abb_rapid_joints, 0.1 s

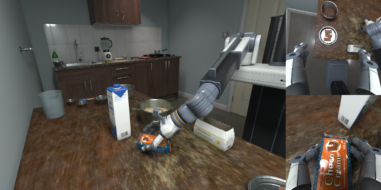R joints -18 75 269 -51 -60 166, 811 -99 26, 52 -54 -66, -64 -76 11, 71, tips 0 -37 146, 12 56 147, -12 46 147. L joints 19 110 28 14 -88 78, 552 277 303, 42 -12 -90, 4 -99 15, 126, tips 0 75 145, 12 -74 147, -12 -74 147. Torso joints 613. Camera 1067 316 380, -49 -81 -32, -85 53 -4
T_ROB_R: MoveAbsJ [-17.7,74.6,268.5,-50.6,-60.0,165.9], vmax, fine, tool0;
T_ROB_R: g_MoveTo 70.9;
T_ROB_R: Set_thumb [0.0,-37.2,146.3];
T_ROB_R: Set_index [11.5,56.0,146.5];
T_ROB_R: Set_middle [-11.5,45.7,146.9];
T_ROB_L: MoveAbsJ [18.7,109.8,27.9,14.2,-88.1,77.7], vmax, fine, tool0;
T_ROB_L: g_MoveTo 126.1;
T_ROB_L: Set_thumb [0.0,75.2,145.4];
T_ROB_L: Set_index [11.5,-74.1,146.5];
T_ROB_L: Set_middle [-11.5,-74.1,146.5];
Set_torso [612.8];

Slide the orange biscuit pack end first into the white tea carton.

T_ROB_R: g_MoveTo 55.9;
T_ROB_R: Set_thumb [0.0,-27.1,144.8];
T_ROB_R: Set_index [11.5,55.0,146.2];
T_ROB_R: Set_middle [-11.5,31.2,145.8];
